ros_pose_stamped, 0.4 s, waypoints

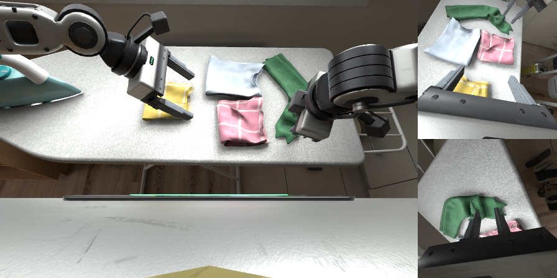R 320 -203 929, 24 -9 -97, -90 35 -26, 30. L 369 47 965, 0 -67 -74, -100 0 0, 98. Base. Head 0 66. Camera 100 0 1325, 41 0 -91, 0 -100 0
right_pose: {position: {x: 0.3202, y: -0.2034, z: 0.9285}, orientation: {x: -0.560, y: 0.818, z: -0.106, w: 0.075}}
right_gripper: {position: 0.0301}
left_pose: {position: {x: 0.3692, y: 0.0474, z: 0.9651}, orientation: {x: 0.661, y: -0.658, z: 0.254, w: 0.254}}
left_gripper: {position: 0.0982}
base: {forward: 0.0000, left: 0.0000, turn_left: 0.000}
head: {pan: 0.000, tilt: 1.150}

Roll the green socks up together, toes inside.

right_pose: {position: {x: 0.3133, y: -0.1958, z: 0.9183}, orientation: {x: -0.542, y: 0.838, z: -0.054, w: 0.037}}
right_gripper: {position: 0.0331}
left_pose: {position: {x: 0.3691, y: 0.0473, z: 0.9651}, orientation: {x: 0.662, y: -0.658, z: 0.254, w: 0.253}}
left_gripper: {position: 0.0979}
